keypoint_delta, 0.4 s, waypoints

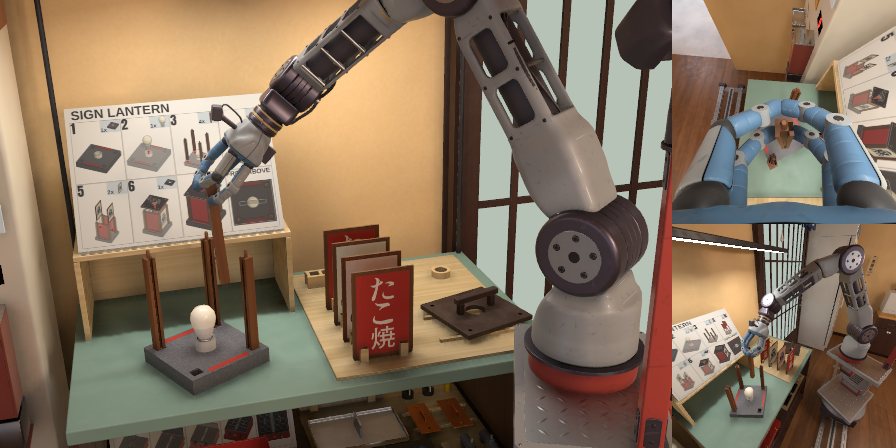R -249 463 1409, -69 71 -13, -29 -11 95, 0, tips 18 -7 142, 18 3 141, -18 14 146, -18 -14 146. Base. Camera 1621, -1 36 93, 100 3 0

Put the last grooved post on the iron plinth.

R459568457523489436503491445t500492503i500510504m500497499r500504499
